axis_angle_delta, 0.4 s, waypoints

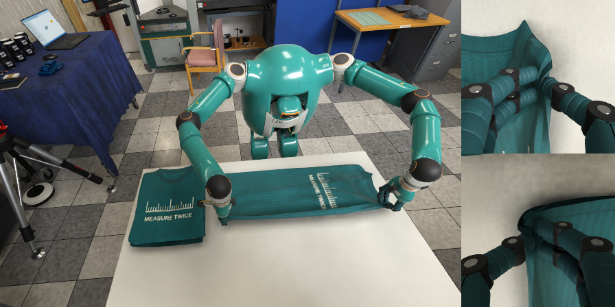R 564 -326 55, -16 0 -99, -99 0 16, 0, tips 0 -10 145, 12 4 146, -12 4 146. L 571 283 55, -16 0 -99, 99 -1 -16, 0, tips 0 10 146, 12 -8 147, -12 -7 147. Base. Camera 1003 -290 829, -70 1 -71, 7 100 -6

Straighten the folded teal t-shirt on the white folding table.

right position: 2.7 0.0 -2.7; rotation: -0.04 1.00 0.00 0.9; thumb: 0.0 2.9 -1.8; index: 0.0 -2.3 -1.3; middle: 0.0 -2.4 -1.3
left position: 2.7 0.0 -2.7; rotation: 0.50 0.86 -0.02 1.0; gripper: 0.0; thumb: 0.0 -3.3 -2.1; index: 0.0 2.6 -1.5; middle: 0.0 2.4 -1.4
base: 0.0 0.0 0.0
